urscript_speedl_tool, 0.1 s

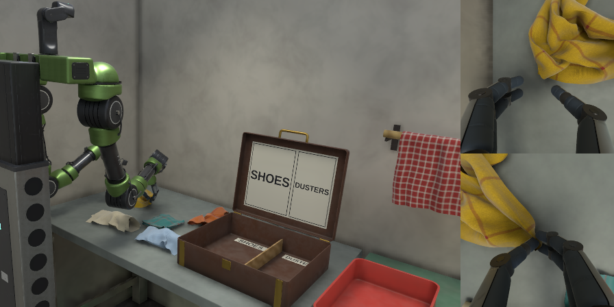R -366 698 1897, 9 97 23, 98 -5 -19, 0, tips 0 -6 147, 12 6 148, -12 7 147. L -556 662 1957, -5 91 42, 74 32 -60, 44, tips 0 31 146, 12 -30 147, -12 -30 147. Base. Camera 1532, 1 23 97, 100 -5 0

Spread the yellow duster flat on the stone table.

speedl(in_tool([0.000, 0.000, 0.000, 0.00, 0.00, 0.00]), a=5) # right
rq_move(255) # right
set_thumb([0.000, 0.000, 0.000]) # right
set_index([0.000, 0.000, 0.000]) # right
set_middle([0.000, 0.000, 0.000]) # right
speedl(in_tool([0.008, 0.041, 0.098, 0.24, -0.12, -0.09]), a=5) # left
rq_move(166) # left
set_thumb([0.000, 0.000, 0.000]) # left
set_index([0.000, 0.000, 0.000]) # left
set_middle([0.000, 0.000, 0.000]) # left
set_base([0.000, 0.000, 0.00])
